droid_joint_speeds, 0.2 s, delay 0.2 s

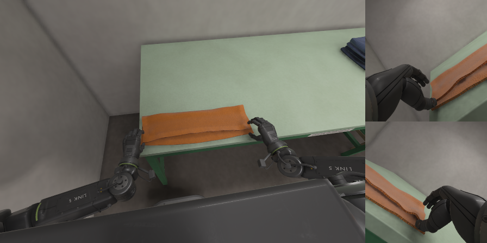R joints 2 88 -67 122 -73 -56 148, 381 -342 837, 65 13 -74, 75 -1 66, 36, tips 13 15 104, 17 63 105, 3 63 105, -10 64 102, -23 66 92. L joints 17 51 -77 129 -54 -68 100, 401 112 837, 65 -15 -75, -75 2 -66, 36, tips 13 -15 105, 17 -64 105, 4 -64 105, -11 -64 102, -23 -66 92. Torso joints 713. Base. Head -9 57. Camera 121 -11 1369, 53 -8 -84, -15 -99 0

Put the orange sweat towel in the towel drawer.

[-0.06, 0.19, -0.06, 0.02, -0.09, -0.02, 0.25, 0.55, 0.000, 0.000, 0.000, 0.000, 0.000, 0.000, 0.000, 0.000, 0.000, 0.000, 0.000, 0.000, 0.000, 0.000, 0.000, -0.02, 0.30, 0.01, 0.14, 0.05, 0.18, 0.11, 0.54, 0.000, 0.000, 0.000, 0.000, 0.000, 0.000, 0.000, 0.000, 0.000, 0.000, 0.000, 0.000, 0.000, 0.000, 0.000, 0.000, 0.000, 0.000, 0.00, 0.00, 0.00]
